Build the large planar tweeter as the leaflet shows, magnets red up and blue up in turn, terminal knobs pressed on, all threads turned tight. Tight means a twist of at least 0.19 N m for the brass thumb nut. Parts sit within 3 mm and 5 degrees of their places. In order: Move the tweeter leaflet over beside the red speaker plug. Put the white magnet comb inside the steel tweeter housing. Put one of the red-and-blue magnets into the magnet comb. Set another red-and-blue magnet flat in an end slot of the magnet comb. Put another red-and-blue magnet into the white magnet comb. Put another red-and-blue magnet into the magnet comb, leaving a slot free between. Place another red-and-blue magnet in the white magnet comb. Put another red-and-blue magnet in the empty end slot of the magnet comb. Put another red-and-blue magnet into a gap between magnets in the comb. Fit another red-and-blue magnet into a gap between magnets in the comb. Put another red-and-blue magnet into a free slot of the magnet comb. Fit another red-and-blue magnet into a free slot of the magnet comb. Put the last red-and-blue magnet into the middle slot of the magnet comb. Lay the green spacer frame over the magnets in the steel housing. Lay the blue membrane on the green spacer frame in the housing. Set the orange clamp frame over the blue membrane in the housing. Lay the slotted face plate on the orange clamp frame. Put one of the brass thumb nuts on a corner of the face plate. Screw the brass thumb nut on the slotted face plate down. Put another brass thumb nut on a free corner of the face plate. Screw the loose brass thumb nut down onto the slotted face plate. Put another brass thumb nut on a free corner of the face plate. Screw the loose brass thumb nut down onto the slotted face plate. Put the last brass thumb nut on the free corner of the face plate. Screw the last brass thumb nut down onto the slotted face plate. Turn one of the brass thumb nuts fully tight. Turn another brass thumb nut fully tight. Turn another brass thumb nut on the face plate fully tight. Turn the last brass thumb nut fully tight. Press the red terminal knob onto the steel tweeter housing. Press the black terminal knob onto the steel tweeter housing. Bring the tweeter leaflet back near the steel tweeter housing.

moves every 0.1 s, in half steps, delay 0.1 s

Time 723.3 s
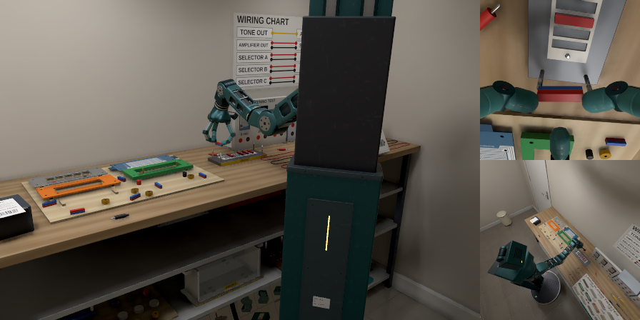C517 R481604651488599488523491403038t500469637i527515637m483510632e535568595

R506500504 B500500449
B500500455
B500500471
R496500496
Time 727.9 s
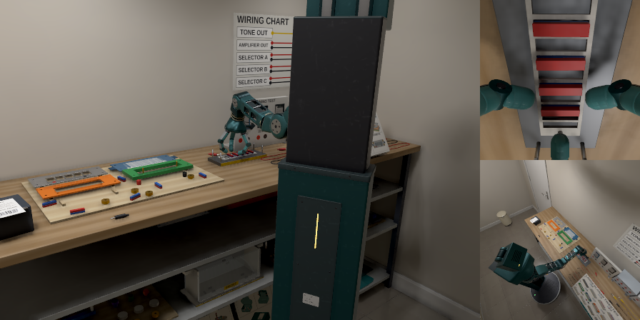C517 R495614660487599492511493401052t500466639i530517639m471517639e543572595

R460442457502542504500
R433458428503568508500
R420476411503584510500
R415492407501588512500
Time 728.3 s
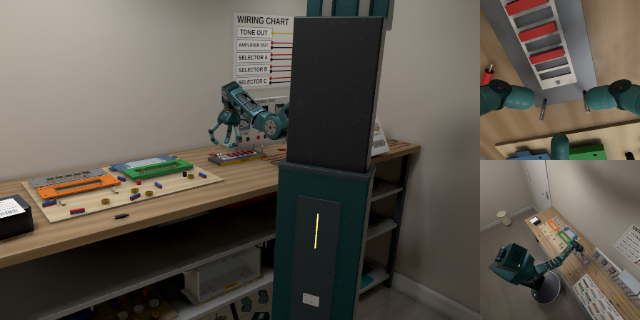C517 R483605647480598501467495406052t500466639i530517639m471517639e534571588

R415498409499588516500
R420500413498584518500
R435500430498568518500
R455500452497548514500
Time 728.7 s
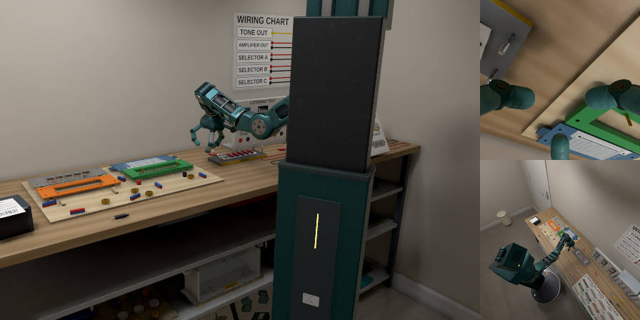C517 R466604629472595516420486441052t500466639i530517639m471517639e522567578

R478500476497524508500
R493500493498508502500
hold
hold
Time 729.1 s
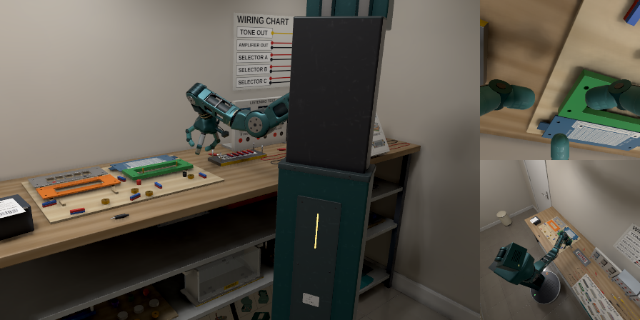C517 R463604626471594518414483451052t500466639i530517639m471517639e520566577

R500500500
B495500497
B486500493
B476500487
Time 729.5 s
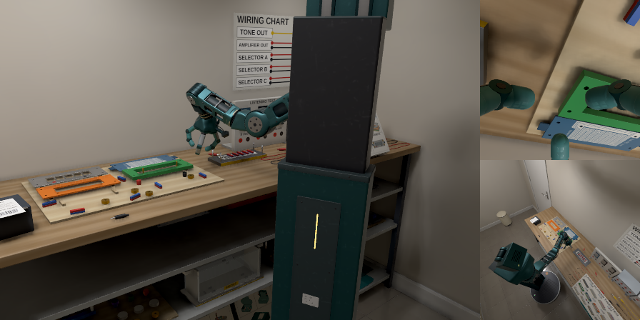C517 R463605625471594518414483452052t500466639i530517639m471517639e520566575

B468501481
B459501476
B451501474
R500500500 B445501471
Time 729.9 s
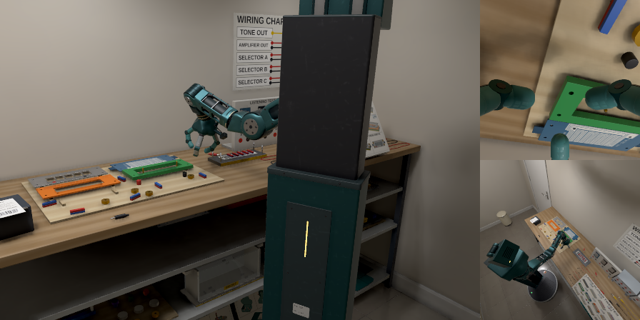C517 R462604617472594520411483457052t500466639i530517639m471517639e515566563

B440502466
B435502463
B432502463
B432502462
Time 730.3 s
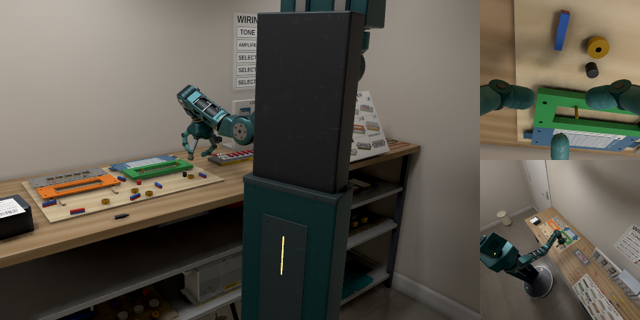C517 R459604604475594523407483467052t500466639i530517639m471517639e506566545

B432503462
B434503463
B436502466
B441502469
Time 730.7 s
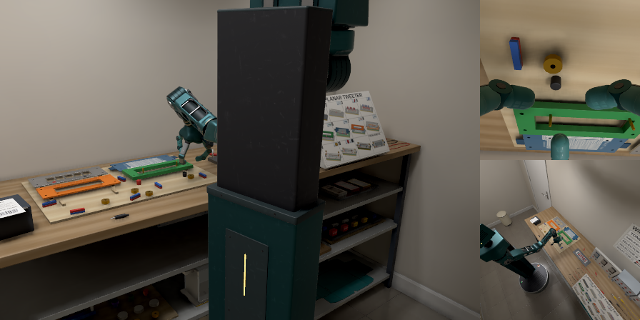C517 R455604591478594526404483478052t500466639i530517639m471517639e495566527

B447502471
B454501475
B461501480
B470501484
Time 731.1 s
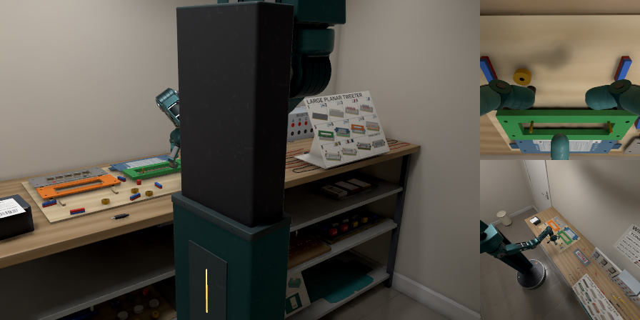C517 R450604581480594528402483485052t500466639i530517639m471517639e485566514

R501500502 B480501489
B490500495
B495500498
B491500498
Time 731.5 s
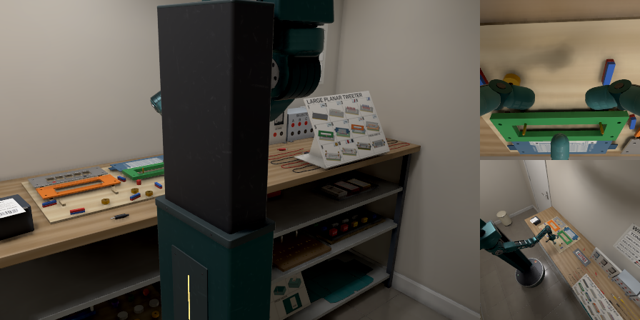C517 R448604579480594528402483488052t500466639i530517639m471517639e482565511

B482500497
B472501497
B463501496
B454500497
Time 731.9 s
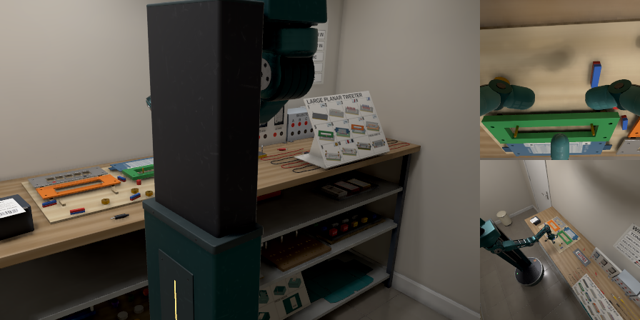C517 R442604573481594528402483489052t500466639i530517639m471517639e475565504

B447500496
B442501493
R499500498 B438501492
B434501493
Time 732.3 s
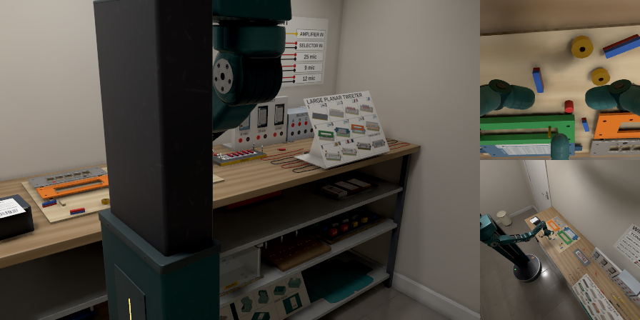C517 R426604558481594528402483491052t500466639i530517639m471517639e457565488

B431501493
B431501493
B433500493
B436500493
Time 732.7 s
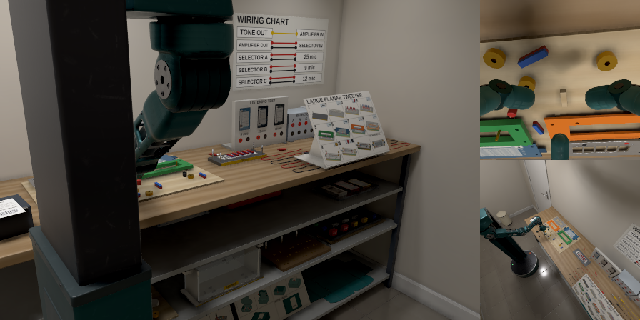C517 R408604542482594529402483493052t500466639i530517639m471517639e441566475

B439501492
B444501492
B451500495
B459500497
